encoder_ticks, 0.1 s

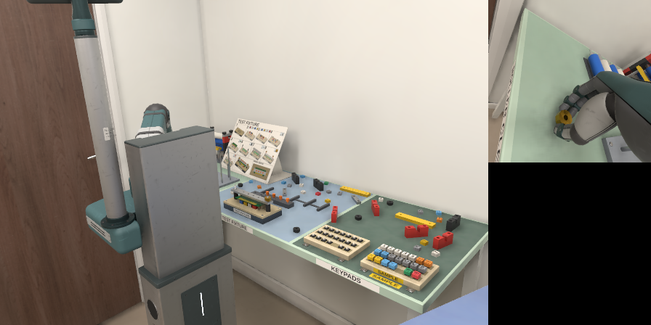R joints 35 69 61 13 0, 673 -413 876, 0 0 -100, 82 -57 1, 20, tips 15 27 124, 24 61 126, 6 62 125. Torso joints 711. Base. Camera -987 507 1518, 72 -62 -30, -66 -74 -6
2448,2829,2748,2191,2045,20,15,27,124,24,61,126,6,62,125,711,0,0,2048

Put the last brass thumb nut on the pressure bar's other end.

2448,2809,2762,2197,2045,4,15,35,123,23,56,124,6,61,125,711,0,0,2048
